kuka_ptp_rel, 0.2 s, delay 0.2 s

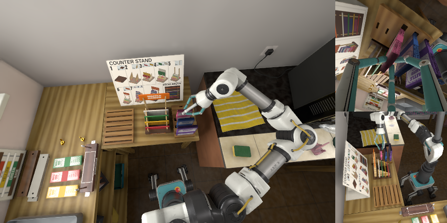R joints 126 68 -95 106 -62 81 47, 542 -183 174, 6 44 -90, -99 13 0, 15, tips 0 -17 200, 10 7 199, -10 8 199. Torso joints 147. Camera 287 -22 890, 36 -8 -93, -23 -97 0

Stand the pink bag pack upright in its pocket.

PTP_REL {A1 2.84, A2 -3.32, A3 1.40, A4 -2.39, A5 2.09, A6 2.53, A7 2.65}
GRIP(0.2)
SET_index({index_x -1.6, index_y -0.1, index_z -0.4})
